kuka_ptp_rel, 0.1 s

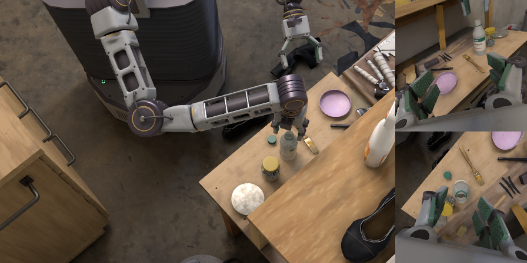R joints 35 60 -23 90 -115 103 118, 563 -508 613, 0 1 -100, 96 -29 0, 61. L joints 63 12 -90 74 -65 15 -52, 601 -248 557, 22 -90 -37, -97 -24 1, 100. Torso joints 27. Camera 536 -1173 2081, -15 40 -90, 99 9 -13

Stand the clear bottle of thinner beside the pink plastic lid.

R: PTP_REL {A1 -0.47, A2 0.03, A3 -0.05, A4 0.05, A5 -0.15, A6 -0.59, A7 -0.09}
R: GRIP(52.7)
